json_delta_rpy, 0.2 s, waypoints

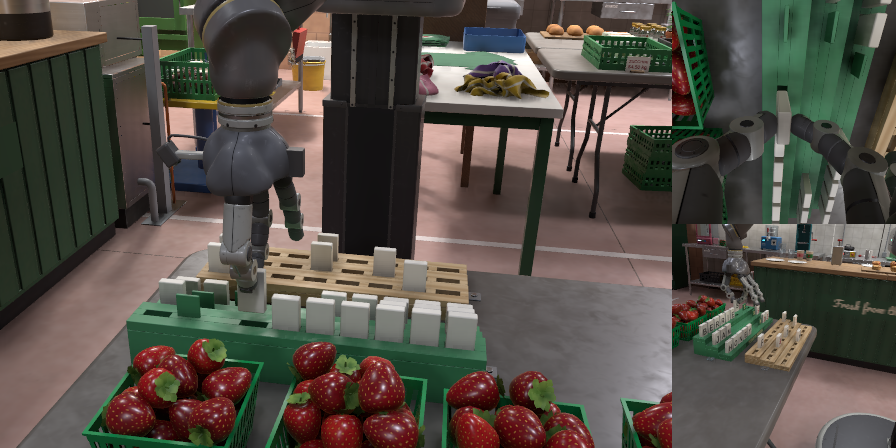R 741 -22 144, -1 0 -100, -100 -4 1, 8, tips 0 -17 176, 30 110 168, 0 14 178, -30 110 168. Base. Camera 1423 217 500, -91 -18 -38, -20 98 2

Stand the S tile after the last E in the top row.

{"arm": {"position": {"x": -0.6, "y": 1.1, "z": -14.2}, "rotation": {"roll": 0.0, "pitch": -1.3, "yaw": -0.2}, "grip": 0.00, "thumb": {"thumb_x": 0.0, "thumb_y": 2.9, "thumb_z": -0.9}, "index": {"index_x": 0.0, "index_y": 0.8, "index_z": -0.8}, "middle": {"middle_x": 0.0, "middle_y": -5.1, "middle_z": -2.0}, "ring": {"ring_x": 0.0, "ring_y": -0.4, "ring_z": -0.1}}, "base": {"forward": -0.2, "left": 0.0, "turn_left": 0.0}}
